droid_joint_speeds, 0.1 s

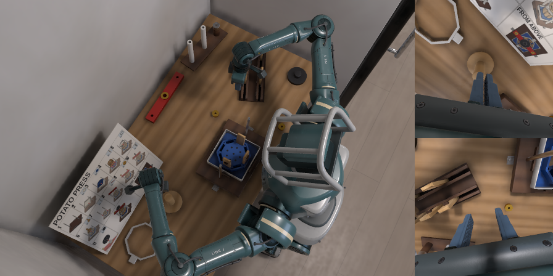R joints 115 61 -100 116 -74 94 42, 391 -252 185, 0 2 -100, -23 97 2, 42. L joints 127 53 -125 106 -70 81 75, 439 272 152, -1 1 -100, 51 -86 -1, 5. Torso joints 339. Base. Camera 97 436 1607, 19 -28 -94, -87 -50 -3

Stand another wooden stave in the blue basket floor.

[-0.16, 0.41, 0.00, -0.47, -0.28, 0.11, -1.07, 0.62, 0.00, 0.00, 0.00, 0.00, 0.00, 0.00, 0.00, 0.93, 0.000, 0.000, 0.000, 0.00]
